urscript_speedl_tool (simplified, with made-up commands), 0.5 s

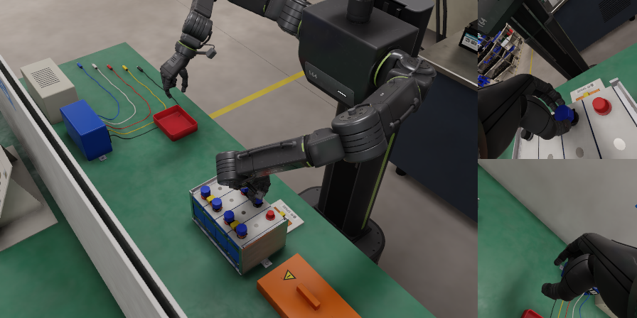R -186 787 1073, 0 100 0, -80 0 -61, 21, tips 13 16 105, 13 62 105, 5 36 62, -8 34 56, -18 33 50. L 50 899 764, 0 100 -1, -60 -1 -80, 21, tips 13 -23 104, 20 -56 105, 5 -56 105, -8 -34 54, -18 -33 49. Base. Camera 1055, 0 71 71, 100 0 0

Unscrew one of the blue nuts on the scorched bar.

right: speedl(in_tool([0.000, 0.000, 0.000, 0.00, 0.00, 0.00]), a=5)
right: rq_move(190)
right: set_thumb([0.000, 0.000, 0.000])
right: set_index([0.000, 0.000, 0.000])
right: set_middle([0.000, 0.000, 0.000])
right: set_ring([0.000, 0.000, 0.000])
right: set_little([0.000, 0.000, 0.000])
left: speedl(in_tool([0.001, -0.001, 0.000, -0.01, 0.01, -1.59]), a=5)
left: rq_move(238)
left: set_thumb([0.000, -0.002, -0.001])
left: set_index([0.000, 0.004, -0.001])
left: set_middle([0.000, 0.003, -0.001])
left: set_ring([0.000, 0.000, -0.002])
left: set_little([-0.001, 0.000, -0.005])
set_base([0.000, 0.000, 0.000])
